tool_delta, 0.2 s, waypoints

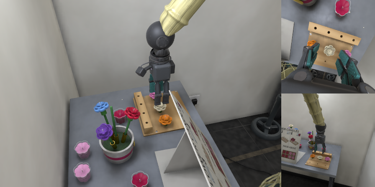R 41 565 652, -1 100 -1, -21 1 98, 62. Camera 671, -3 65 76, 100 4 0

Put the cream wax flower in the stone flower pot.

R493509530499499500500
